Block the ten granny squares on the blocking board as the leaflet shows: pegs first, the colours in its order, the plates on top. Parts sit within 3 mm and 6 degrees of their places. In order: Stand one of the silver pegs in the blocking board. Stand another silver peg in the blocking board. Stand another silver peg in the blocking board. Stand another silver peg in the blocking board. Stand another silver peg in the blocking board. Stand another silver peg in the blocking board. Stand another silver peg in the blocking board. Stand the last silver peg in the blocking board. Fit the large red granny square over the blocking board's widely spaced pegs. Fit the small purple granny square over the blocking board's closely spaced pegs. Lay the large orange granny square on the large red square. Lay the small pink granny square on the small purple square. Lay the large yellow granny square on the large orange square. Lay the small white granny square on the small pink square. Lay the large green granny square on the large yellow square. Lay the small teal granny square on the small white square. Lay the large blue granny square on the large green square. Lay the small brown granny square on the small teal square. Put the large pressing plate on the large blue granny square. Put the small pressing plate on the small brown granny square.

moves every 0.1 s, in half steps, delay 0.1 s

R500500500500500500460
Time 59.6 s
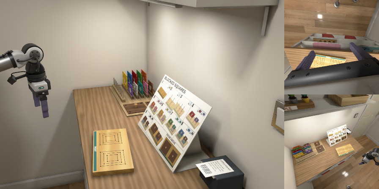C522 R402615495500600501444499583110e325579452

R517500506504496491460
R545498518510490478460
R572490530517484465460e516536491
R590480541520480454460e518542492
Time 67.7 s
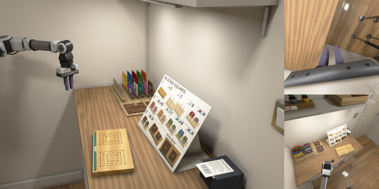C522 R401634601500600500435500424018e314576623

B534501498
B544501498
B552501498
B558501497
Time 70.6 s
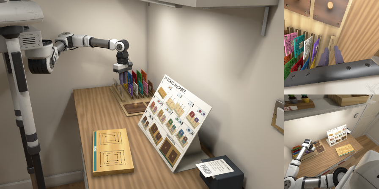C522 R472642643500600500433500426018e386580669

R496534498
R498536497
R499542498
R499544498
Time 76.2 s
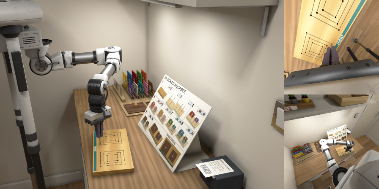C522 R455656513500600500433500426003e463587602

R500512500
R500512500
R500510500
hold
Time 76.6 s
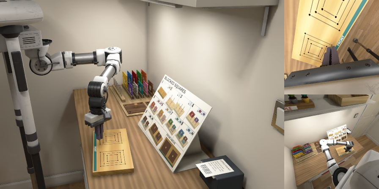C522 R454658513500600500433500426003e463588601

R500500500
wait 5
R500500500500500500515
hold
hold
hold
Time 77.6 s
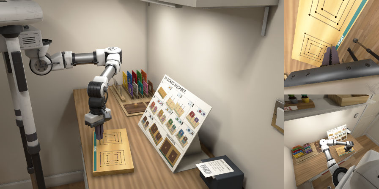C522 R454658513500600500433500426003e463588601

hold
hold
R500492500
R500470500
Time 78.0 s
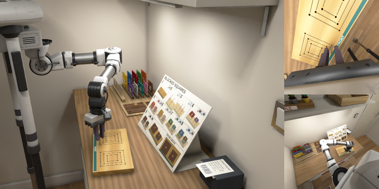C522 R454658513500600500433500426018e463588601

R500450500
R500446504
R503454517
R512474546
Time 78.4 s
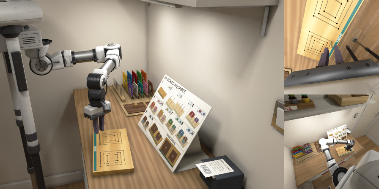C522 R455648514500600500433500426018e463583602

R519492577
R523500604
R527500620
R526502626502500499500
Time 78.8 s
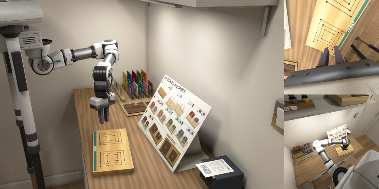C522 R459646532500600500433500426018e457581618

R524502627
R522502628
R521502629
R518502628e403506583
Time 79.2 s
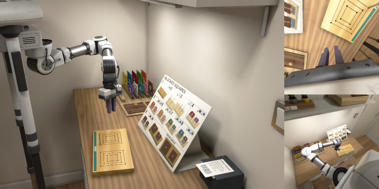C522 R464646559501600500433501426018e440581642

R517502626e403510572
R515502627
R514502628
R512500629
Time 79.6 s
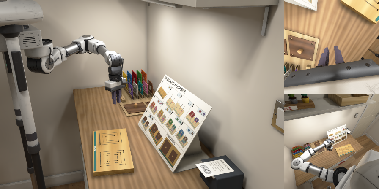C522 R467647587501600500433501426018e418582659

R509498628
R506498630
R503500630
R502500628
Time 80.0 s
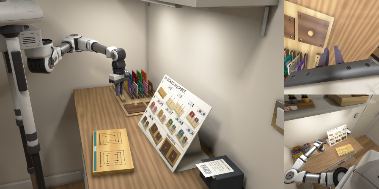C522 R469647615500600500433501426018e398582667

R501502626
R499504618
R494506602
R494510575
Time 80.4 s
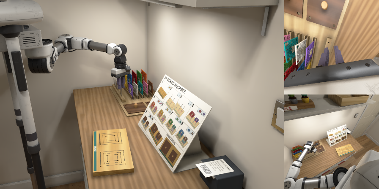C522 R468647642500600500433500426018e384583669

R497512548
R499508522
hold
hold
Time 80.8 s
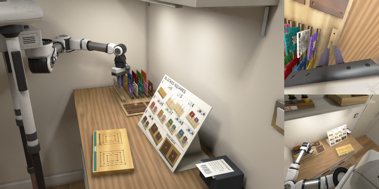C522 R468649651500600501433501426018e380584670

hold
R502518499
R502536499e503524501
R502542499e503532501
R502536499e503524501
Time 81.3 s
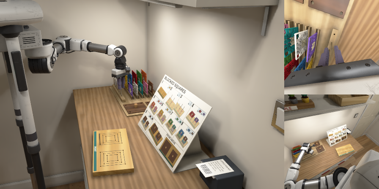C522 R468653650500600501433501426018e381586670

R500520500e498510501
Re500504500
hold
R500500500
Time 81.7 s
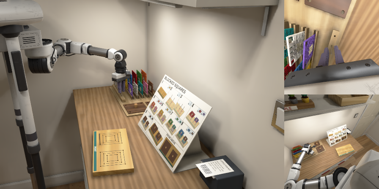C522 R468658650500600501433501426018e381589670

R500500500500500500482
hold
hold
hold
hold
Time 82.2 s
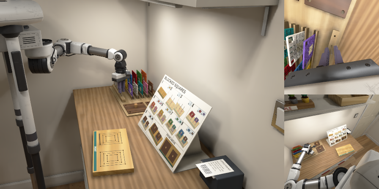C522 R468658650500600501433501426008e381589670

hold
R500496500
R500474500
R501450497
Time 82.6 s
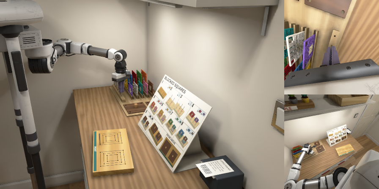C522 R468658650500600501433501426003e381589670

R504446479
R507456457
R514472420
R519488392
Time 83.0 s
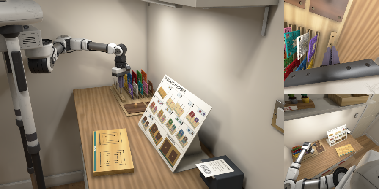C522 R469648646500600501433501426003e382584670

R519500376
R517506373
R513508370
R513508370
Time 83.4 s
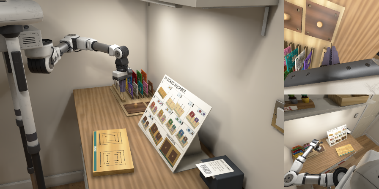C522 R473647621500600501433501426003e397582667

R512508371
R509508370e599510455
R509506370e599512448
R509504370
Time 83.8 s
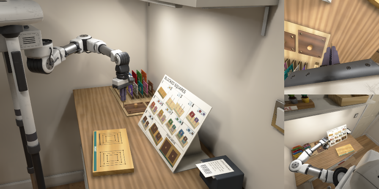C522 R475648592500600501433501426003e417583660

R507504371
R506504370
R506502370
R504502371498500501500
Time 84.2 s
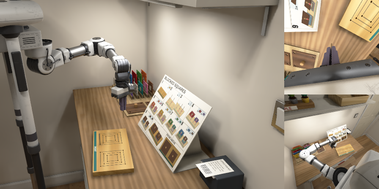C522 R477649564500600501433501426003e438583644

R504504371
R504504371
R504504378e556512396
R503506392
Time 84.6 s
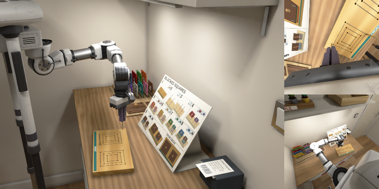C522 R478650536500600501433500426003e455584622

R503510420
R501512446
R501508474
hold
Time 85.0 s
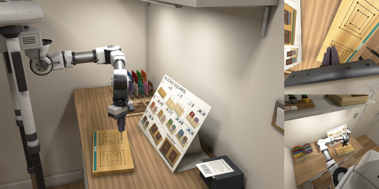C522 R479652518500600501433500426003e462586605

R500500500
R500500500
hold
R501504502
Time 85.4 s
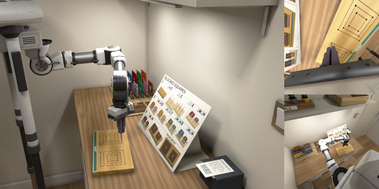C522 R479652517500600500433500426003e462586604

R501510502
R501512502
R500512500
R498510501
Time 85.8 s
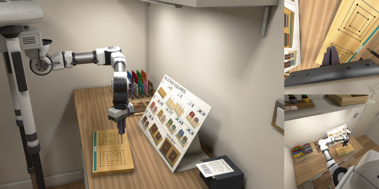C522 R479654517500600500433500426003e462587605

R498510501
R500512500
R500512500
R500512500
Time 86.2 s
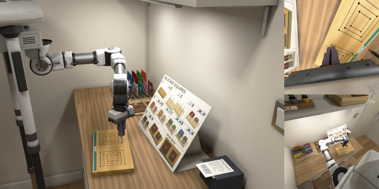C522 R479657517500600500433500426003e462588605

R500512500
hold
R500500500
hold
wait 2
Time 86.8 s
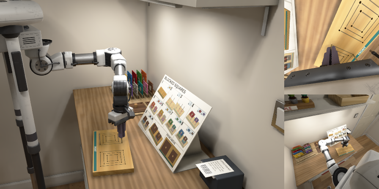C522 R479658517500600500433500426003e462589604

hold
hold
R500500500500500500515
hold
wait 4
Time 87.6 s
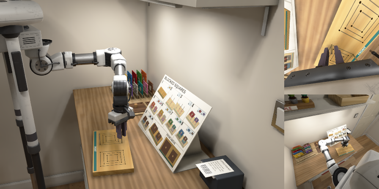C522 R479658517500600500433500426018e462589604

hold
R500484500
R500458500
R502446503
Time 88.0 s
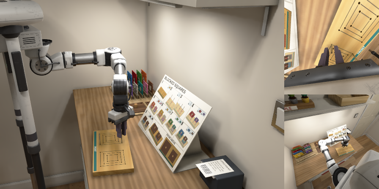C522 R479656517500600500433500426018e462589605

R501448509
R503464533
R504484567
R506496598
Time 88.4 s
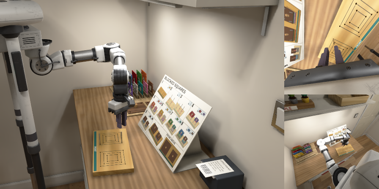C522 R479647522500600500433500426018e461583608

R506498619
R503500630
R502502632
R500502633
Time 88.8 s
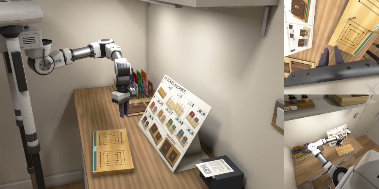C522 R480646548500600500433500426018e451582629

R498502633e415506593
R495502632
R495504632
R492502631
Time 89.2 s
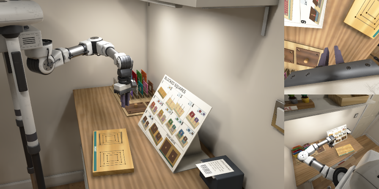C522 R479647577500600500433500426018e432583650

R489502630
R488502631
R485502631502498499500
R482500630
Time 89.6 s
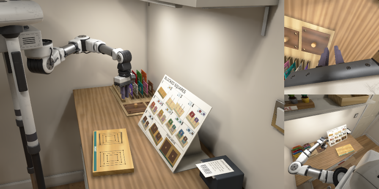C522 R477647605500600500433500426018e411583662

R481498631
R476500631
R472500629e418506514
R471500623e432512509
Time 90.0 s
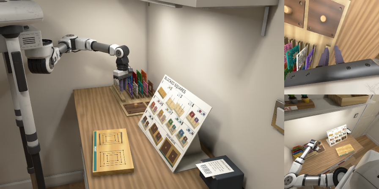C522 R472647634500600500433500425018e391583668

R472502613e437506506
R476506590
R481510564
R489510536
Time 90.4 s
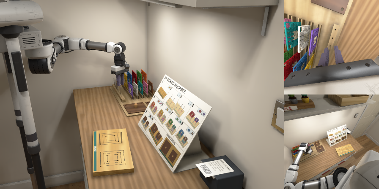C522 R466648656500600500434500425018e378585670

R496506514
hold
hold
R500502500
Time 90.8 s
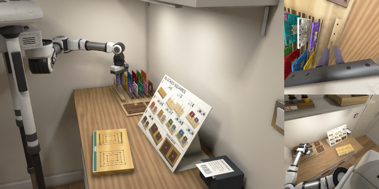C522 R465649659500600501433501425018e376585670

R500518500
R500536500
R500542500500502500500
R502538499
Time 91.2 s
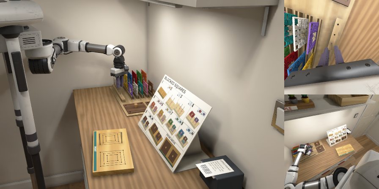C522 R465654659500600501433501425018e376587670

R502524499
hold
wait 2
R500500500500500500482
hold
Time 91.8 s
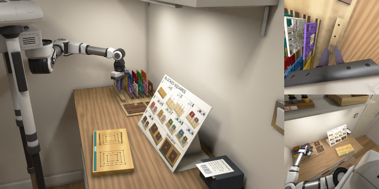C522 R465658659500600501433501426018e377590670

hold
hold
hold
hold
hold
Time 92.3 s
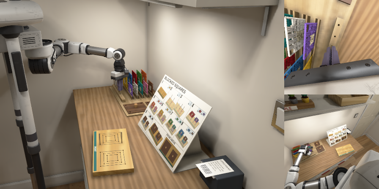C522 R465658659500600501433501426003e377590670

hold
R500486500
R500464500
R499454498
R499462489
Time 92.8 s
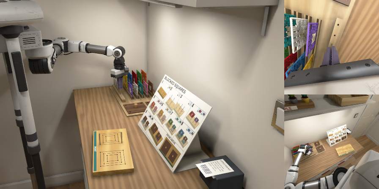C522 R465653659500600501433501426003e376588670

R496478468
R492492438
R491502408
R491504388e523508500
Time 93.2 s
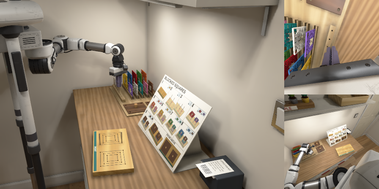C522 R464649649500600501433501426003e376584670

R489506377e534504499
R488504375e545500497
R488504375e559502494
R488502375e570502490
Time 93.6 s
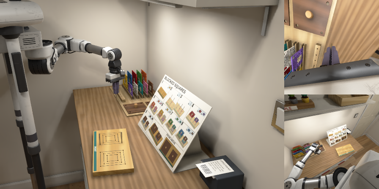C522 R462650623501600501433501426003e384585670

R488504375e582504483
R488502375e589502479
R488500375e599506468
R488500375
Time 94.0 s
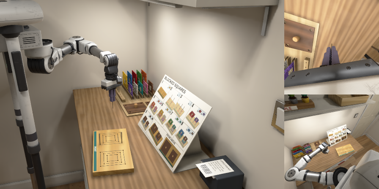C522 R459650596500600501433501426003e401585666

R487502376
R487500376
R484500375
R482500376
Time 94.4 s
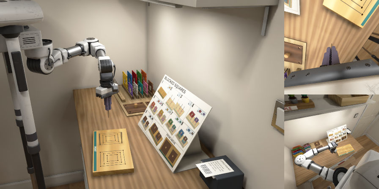C522 R457651568501600501433501426003e425585655

R481502382
R480504392
R482506411
R485510437
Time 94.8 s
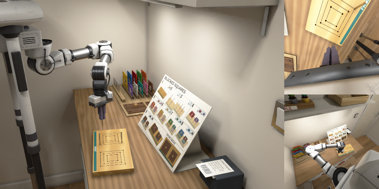C522 R452651544501600501433501426003e446586635

R491508464e523514464
R497504486
hold
hold
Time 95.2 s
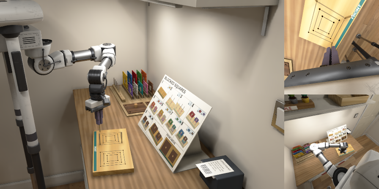C522 R451653537501600500433501426003e453588627

hold
R500502500
R499504498
R499508498
R499510498
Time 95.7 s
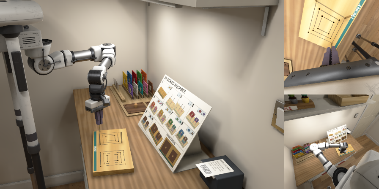C522 R451653537501600500433501426003e453588627

R500512500
R500512500
R500510500
R500510500
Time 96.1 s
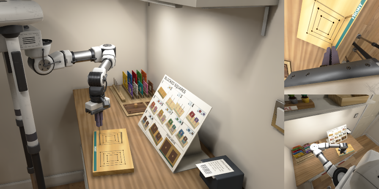C522 R451656537501600500433501426003e453589626

R500512500
R500512500
R500510500
R500506500
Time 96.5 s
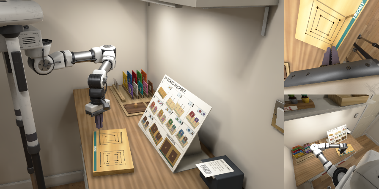C522 R451658537500600500433501426003e453590626

R500500500
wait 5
R500500500500500500515
hold
hold
hold
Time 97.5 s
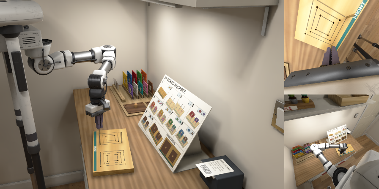C522 R451658537501600500433500426003e453591626

hold
hold
R500498500
R500480500
R500458500
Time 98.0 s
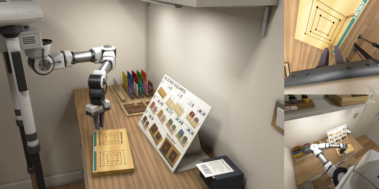C522 R451658537501600500433501426018e453590626

R501448502
R500452504
R506470527
R513490555
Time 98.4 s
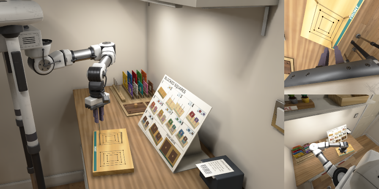C522 R451649537501600500433501426018e452585627

R518500584
R519502606
R522502619
R524502622
